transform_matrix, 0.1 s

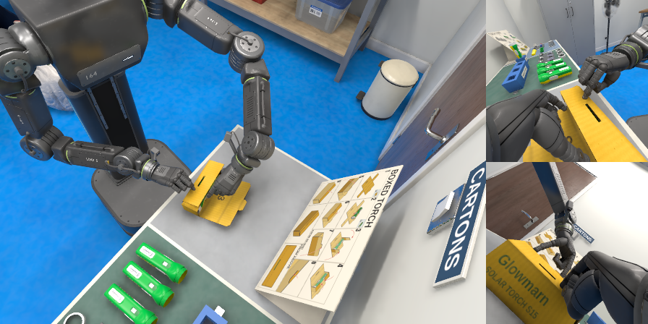R 486 -18 69, 70 29 -65, 58 30 76, 0, tips 18 37 67, 14 42 105, 5 37 63, -8 33 56, -18 33 50. L 529 43 76, -40 -5 -92, -31 95 9, 54, tips 13 8 103, 12 -80 106, 5 -37 62, -8 -34 56, -18 -33 50. Base. Camera 865 -252 917, -34 41 -84, 69 72 8
right matrix: -0.417 0.577 0.702 0.486 0.908 0.303 0.291 -0.018 -0.045 0.759 -0.650 0.069; gripper: 0.000; thumb: 0.018 0.037 0.067; index: 0.014 0.042 0.105; middle: 0.005 0.037 0.063; ring: -0.008 0.033 0.056; little: -0.018 0.033 0.050
left matrix: -0.862 -0.314 -0.398 0.529 -0.322 0.946 -0.049 0.043 0.392 0.086 -0.916 0.076; gripper: 0.054; thumb: 0.013 0.008 0.103; index: 0.012 -0.080 0.106; middle: 0.005 -0.037 0.062; ring: -0.008 -0.034 0.056; little: -0.018 -0.033 0.050
base: 0.000 0.000 0.000

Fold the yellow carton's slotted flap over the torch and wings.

right matrix: -0.416 0.581 0.700 0.488 0.908 0.306 0.286 -0.018 -0.048 0.755 -0.654 0.060; index: 0.014 0.038 0.104; middle: 0.006 0.037 0.063; ring: -0.008 0.033 0.055
left matrix: -0.895 -0.360 -0.262 0.562 -0.376 0.927 0.010 0.052 0.239 0.107 -0.965 0.093; gripper: 0.046; thumb: 0.013 0.000 0.101; index: 0.012 -0.075 0.101; ring: -0.009 -0.034 0.055
